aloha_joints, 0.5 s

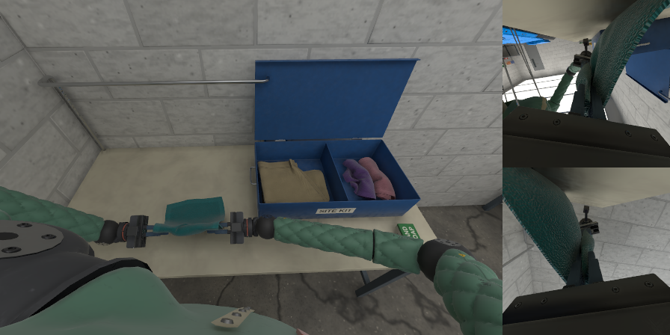R joints 48 18 -103 97 -9 27 28, 401 289 124, -38 92 0, -85 -35 -38, 9. L joints 37 85 -109 107 26 63 -15, 338 443 124, 38 -92 0, 85 35 38, 8. Torso joints 925. Base. Head 20 49. Camera 133 34 861, 61 22 -76, 34 -94 0
[0.649, 1.491, -1.903, 1.869, 0.447, 1.107, -0.261, 0.08, 0.839, 0.320, -1.798, 1.696, -0.149, 0.479, 0.481, 0.08, 0.925, 0.000, 0.000, 0.000, 0.351, 0.851]

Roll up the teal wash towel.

[0.612, 1.489, -1.872, 1.868, 0.445, 1.106, -0.676, 0.06, 0.781, 0.332, -1.733, 1.695, -0.297, 0.495, 0.183, 0.06, 0.926, 0.000, 0.000, 0.000, 0.350, 0.851]
